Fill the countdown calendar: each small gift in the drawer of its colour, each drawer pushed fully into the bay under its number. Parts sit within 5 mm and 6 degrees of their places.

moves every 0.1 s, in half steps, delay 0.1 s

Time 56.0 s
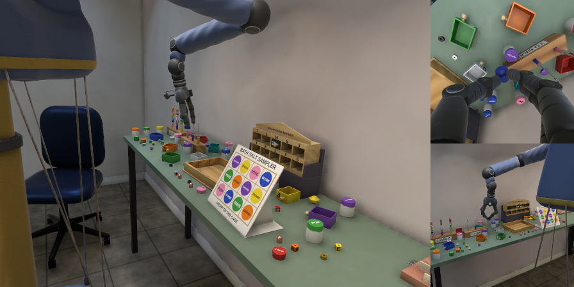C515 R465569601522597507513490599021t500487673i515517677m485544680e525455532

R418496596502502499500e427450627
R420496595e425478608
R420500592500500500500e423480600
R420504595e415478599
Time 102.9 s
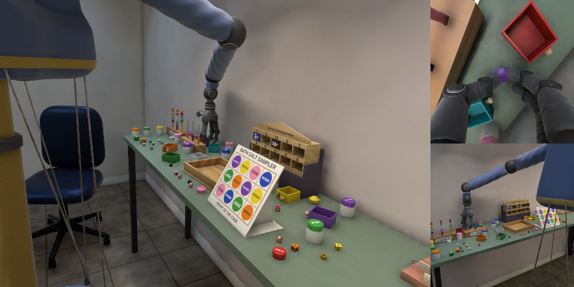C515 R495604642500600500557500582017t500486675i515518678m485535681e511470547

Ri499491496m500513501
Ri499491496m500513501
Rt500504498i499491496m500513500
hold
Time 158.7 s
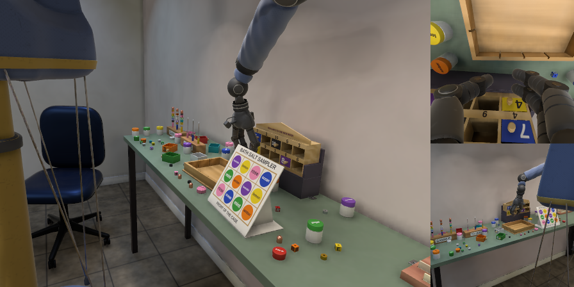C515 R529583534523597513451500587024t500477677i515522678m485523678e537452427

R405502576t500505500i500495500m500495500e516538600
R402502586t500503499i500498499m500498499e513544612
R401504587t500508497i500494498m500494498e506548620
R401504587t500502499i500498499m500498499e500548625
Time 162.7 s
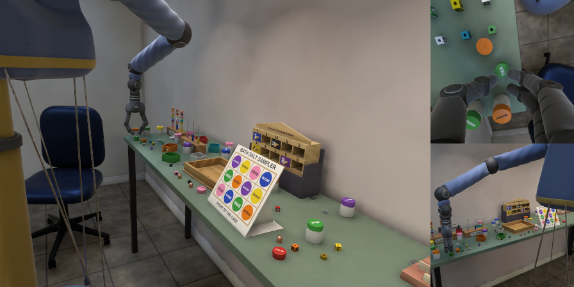C515 R389599661500600500403501474017t500480677i515519678m485519678e457468590

R499506493
R499508496
R499508498
R499508498
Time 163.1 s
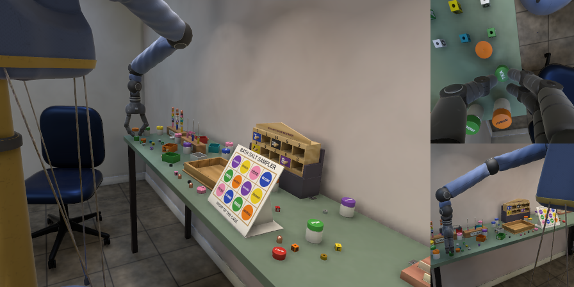C515 R390601661500600500403500474017t500480677i515519678m485519678e457469590

R497510500498498501500
R499510498
R499498498500500500500t500501500
hold
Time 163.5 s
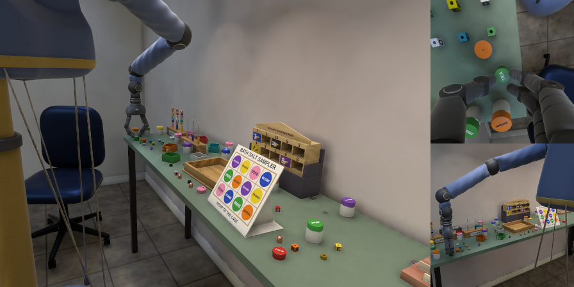C515 R390601661500600500404500474019t500478677i515521678m485519678e456470589

Ri500497499
Rt500502499i500497499
hold
Ri500496499
Rt500507500i500494500m500508500
Rt500516494i500488496m500508501
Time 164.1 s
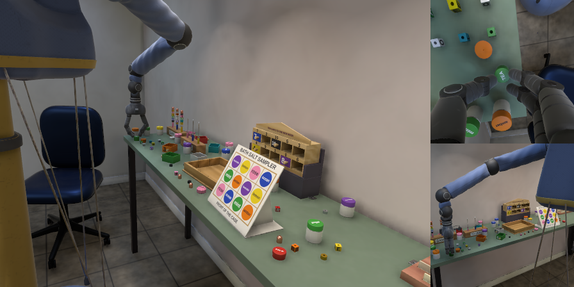C515 R390601661500600500403500474018t500481677i515520679m485523678e457470589

Rt500515494m500512503
Rt500509496i500491496m500512503
Rm500512502
Ri499492497m500513502
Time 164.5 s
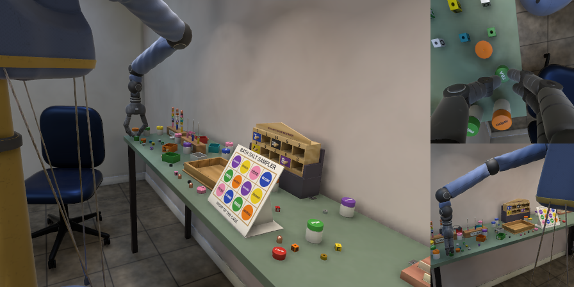C515 R390601661500600500403500474018t500487675i515518678m485537681e457470590

Rt500506497i499492497m500513501
Ri499492497m500513500
Rt500505498i499492497m500513500
hold
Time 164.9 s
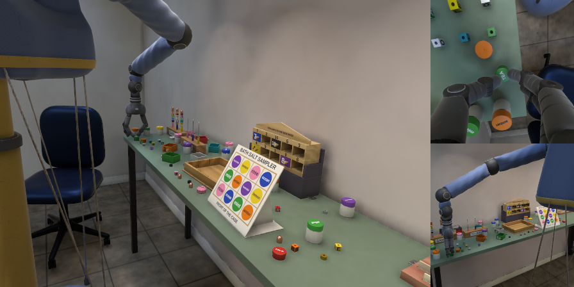C515 R390601661500600500404500474026t500487674i515518677m485553682e457470590

hold
hold
R498494497
R498482497
R497462500m500513499
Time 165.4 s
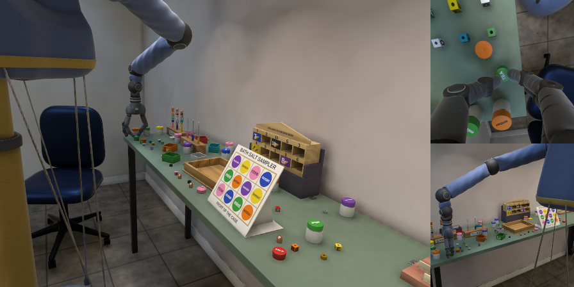C515 R390600660500600500403500474028t500487674i515518677m485556682e457469589

R497446500500498500500
R499446498500494500500m500513498
R499456496500490500500m500513498
R506470488500490500500m500512497
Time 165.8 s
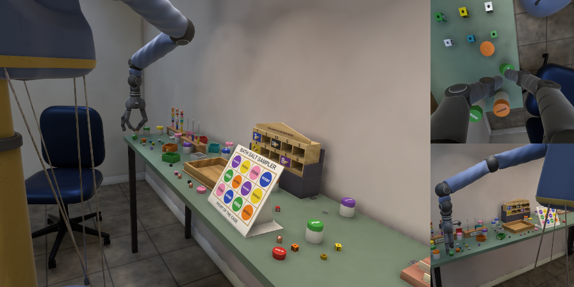C515 R390590660500600500405500470028t500491673i515511675m485572680e461463590

R510482484500490500500
R507492489
hold
R496498498m500501500
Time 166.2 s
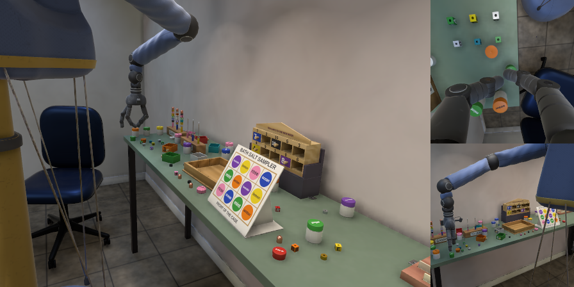C515 R391587658500600500406500466031t500491673i515511675m485580678e463461589

hold
R497498500t500490504i500508504m500499500
R497496500t500488504i500508503m500490500
R498494497m500488500
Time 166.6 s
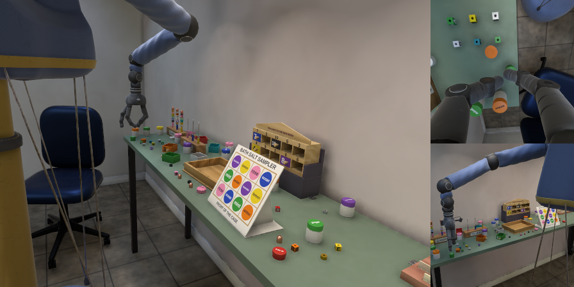C515 R391587658500600500406500466040t500484676i515516677m485577678e463461589

R493502495m500489500
R492514493m500488500
R489516493500508500500m500488500
R493510495500518500500m500488500
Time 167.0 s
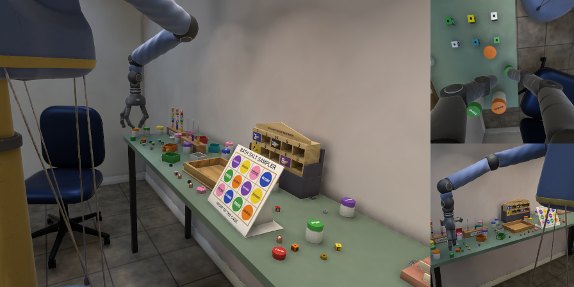C515 R390589657500600500406500466039t500480677i515518678m485563678e463463589

R495504497500534500500m500488500
R498504497500548500500m500488500
R498504497502562499500m500488500e498526494
R495506497502572499500m500488500e494504502
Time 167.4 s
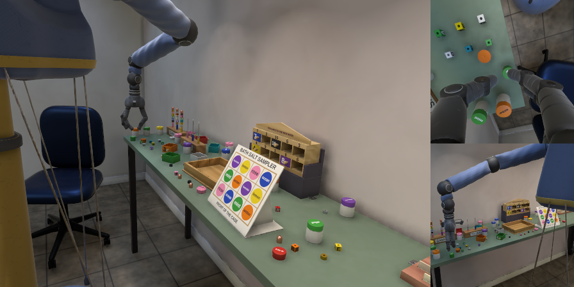C515 R390591657500600500400500501030t500480677i515518678m485547678e463468587

R496504498500576500500m500488500
R496504501500576500500m500488500e495514497
R496508498500576500500m500488500e494502502
R496506498500578500500m500488500e494504502
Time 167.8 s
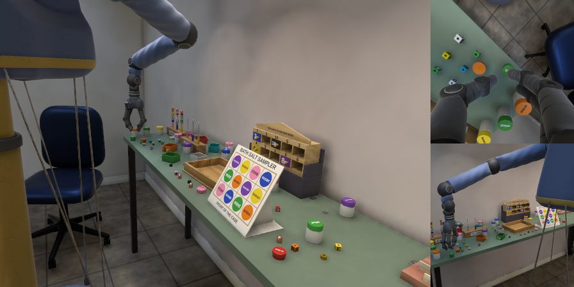C515 R389593657500600500416500554023t500480677i515518678m485532678e462468587

R499506498500578500500m500488500e494502502
R499506498500578500500t500503499i500498500m500499499e494508499
R497504500500578500500t500501500i500500501m500500499e495516497
R498506497500578500500t500501500i500499500m500498500e496506501
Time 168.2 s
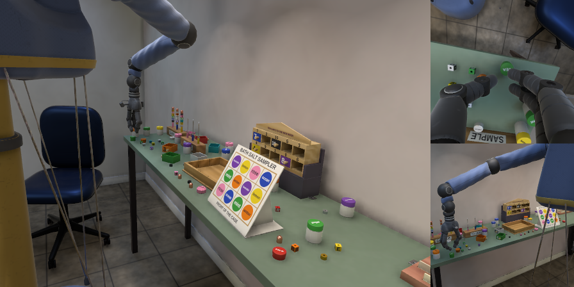C515 R389594657500600500460500592018t500481676i515518678m485525678e462470587

R499506498502572499500t500505498i500497498m500493499
R497506500502566499500t500510496i500493497m500490498e496518495
R497506500500554500500t500498501i500502501m500497501
R497504500500538500500t500494502m500500501
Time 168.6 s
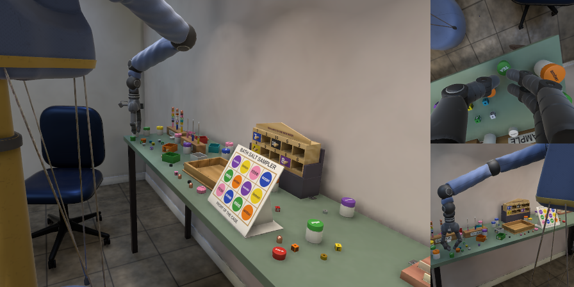C515 R389596657500600500507500600007t500487674i515514676m485517677e461473586

R499508498500522500500
R499510498500510500500i500502500
R499506498
R497502500
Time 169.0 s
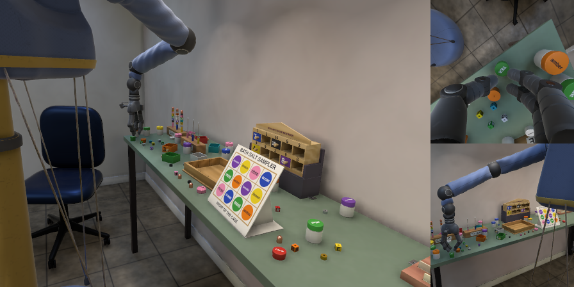C515 R389598657500600500518500598016t500480676i515519678m485519678e461475585

hold
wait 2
R496498498
R493502501
R488504502
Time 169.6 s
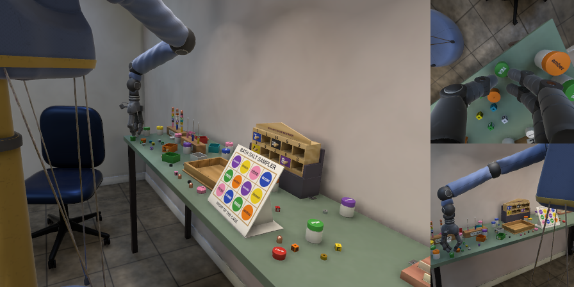C515 R389598657500600500517500598016t500480676i515519678m485519678e460476586

R488504502
R491504502
R496508501
R499510498
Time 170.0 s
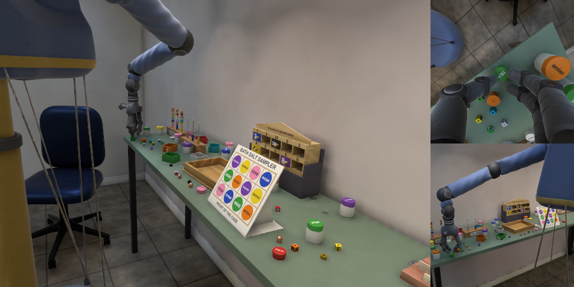C515 R387600657500600500517500598016t500480676i515519678m485519678e458477586

R499510498
R499508498
R499498498
hold
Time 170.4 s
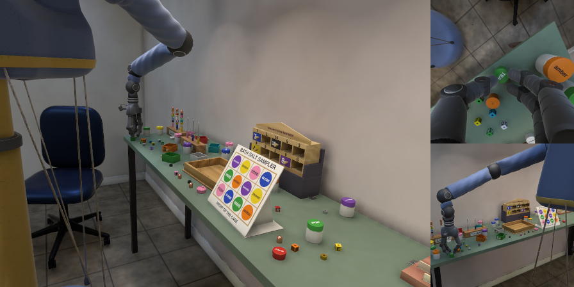C515 R387601657500600500517500598015t500481676i515519678m485519678e458477586

Rt500498501
hold
hold
hold
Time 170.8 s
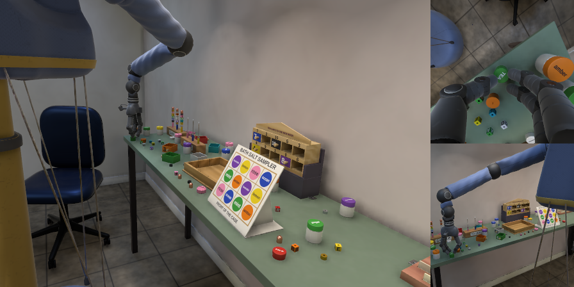C515 R387601657500600500517500598016t500480676i515519678m485519678e458477586

Rt500499501
Rt500500501i500493500m500507500
Rt500508500i500488496m500510502
R496498498t500517493m500512503
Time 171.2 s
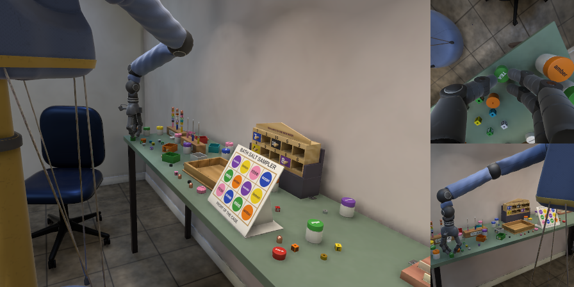C515 R387601657500600500517500598017t500480677i515516678m485524678e458477586

Rm500512503
Rt500510494i500490496m500513502
Rt500508496i499487496m500513502
Rt500507497i499487495m500513501
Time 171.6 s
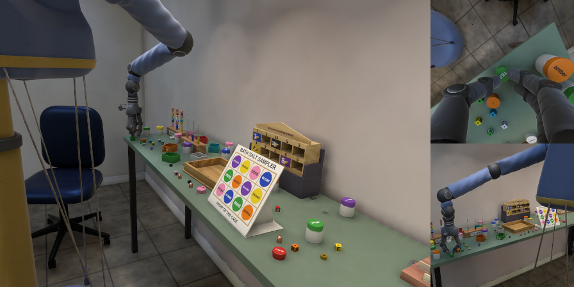C515 R387601657500600500517500598020t500486675i515517678m485540682e458477586

Ri499487495m500513500
Ri499487495m500513500
hold
hold
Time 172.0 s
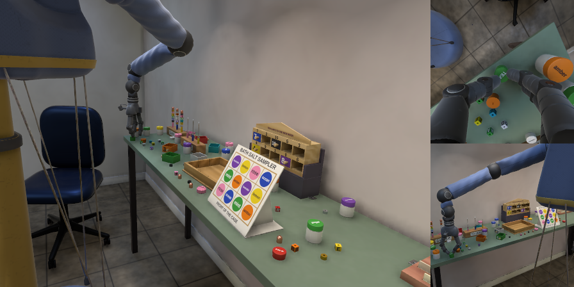C515 R387601657500600500517500598027t500485675i515517678m485554682e459477586

hold
R505496503
R512490508
R522478515
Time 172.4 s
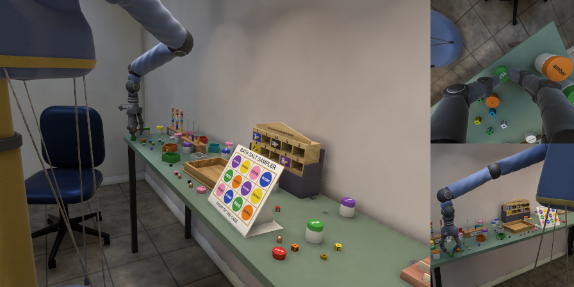C515 R389600658500600500517500598028t500486675i515517678m485556682e459477586

R531464519
R532448521
R525442516e518458506
R514448504500498500500e515452509
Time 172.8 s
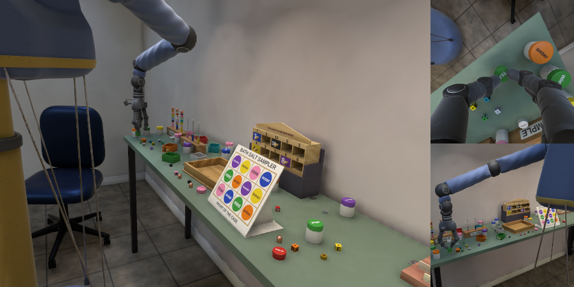C515 R395591662500600500517500598028t500486675i515517678m485556682e463470586

R509460493e516450508
R514470473500498500500e529466495
R528476455500496500500e548482480
R545482431500494500500e571486464
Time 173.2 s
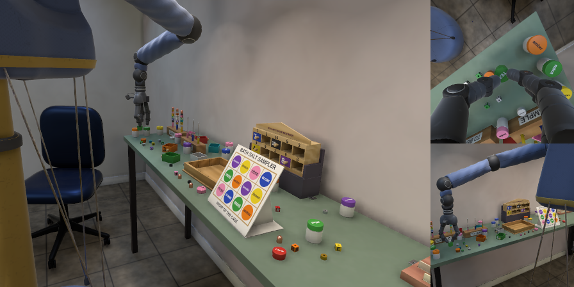C515 R400584656500600501515499599029t500486675i515517678m485556682e471462585

R555488412500492500500
R564492398499492498500e590482443
R569496391497492500500e587460446
R571500390497490500500e588464437
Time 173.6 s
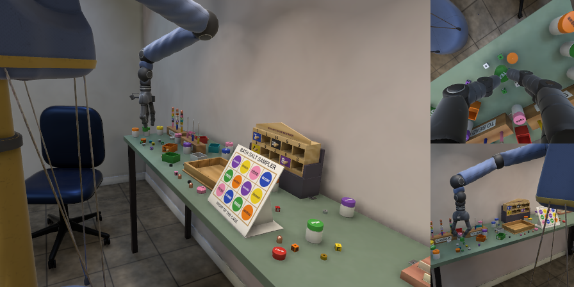C515 R414582634500600501509499600029t500486675i515517678m485556682e490456573

R568504390497490500500e586482429
R568506390498492501500e586494419
R570506388498492501500
R570506388497490500500
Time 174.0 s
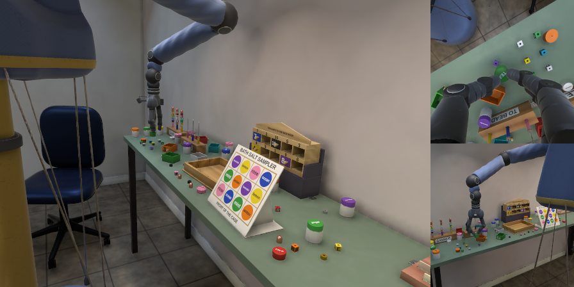C515 R428584613500600501503499600029t500486675i515517678m485556682e508454556

R568506390497490500500e573498406
R569506391497492500500e571492403
R568506392499492498500e569498394
R563506399499492498500e562510389
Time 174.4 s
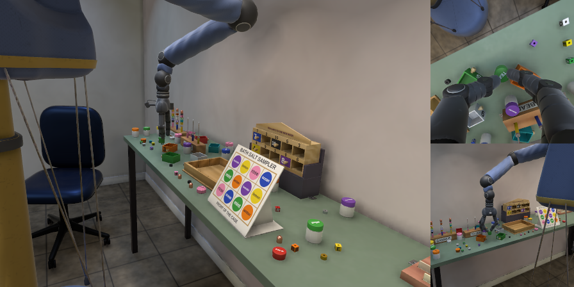C515 R445585587500600501495499600029t500486675i515517678m485556682e524453535

R556504410
R542502431498498501500
R527502450498498501500
R516504472
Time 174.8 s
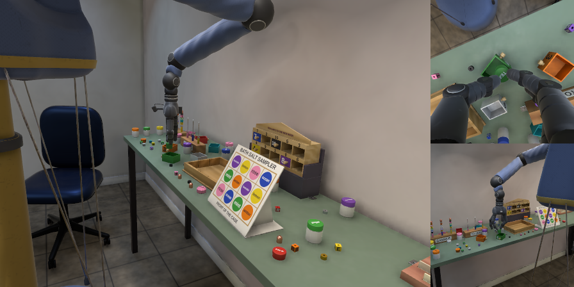C515 R453586574500600501493499600029t500486675i515517678m485556682e532454517

R506508488
R500514497499500498500
R499518498
R497512500
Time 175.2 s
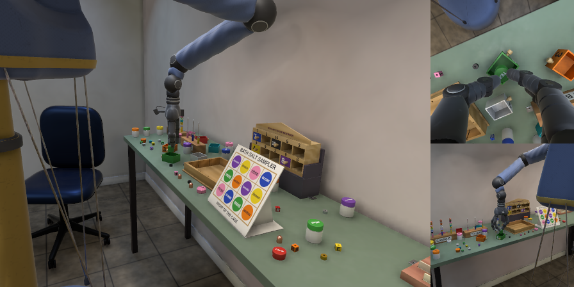C515 R454590572500600500493500600029t500486675i515517678m485556682e532456516

hold
hold
hold
R497506500
R497514500
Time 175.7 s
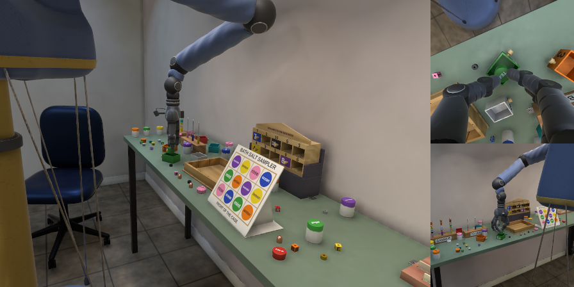C515 R454591572500600500493500600029t500486675i515517678m485556682e532457516

R497520500e499510498
R497524500e499510498
R497522500
R497520500
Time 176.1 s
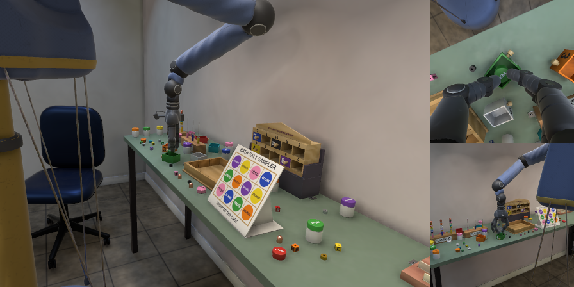C515 R454596572500600500493500600029t500486675i515517678m485556682e531460517

R498514501
R497508500
R497502500
hold
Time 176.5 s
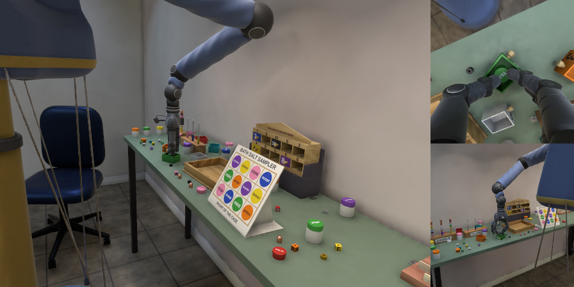C515 R454599573500600500493500600029t500486675i515517678m485556682e531461517

hold
R497496500t500496502i500501501m500512496
R497494502m500505496
R497486502m500501496
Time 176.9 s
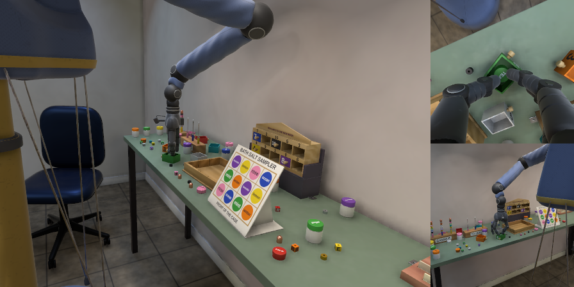C515 R454598573500600500493500600034t500483676i515517678m485563680e531461517

R497478500i500501500m500493498
R494480499500502500500m500490500
R493486501502504499500m500488500
R491492502501514494500m500488500
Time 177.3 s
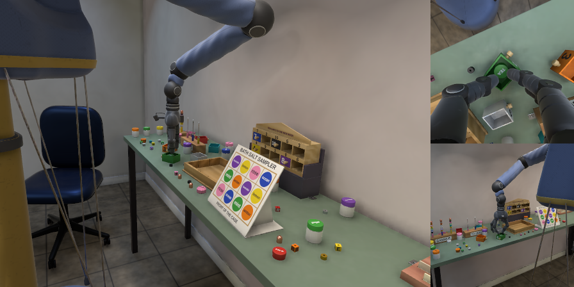C515 R453595573500600501495499600030t500482677i515517678m485552678e531460517

R490496503498528491500m500488500
R485498504497544487500m500488500e479510545
R485496504498556484500m500488500e471510556
R485496504496558483500m500488500e469508561
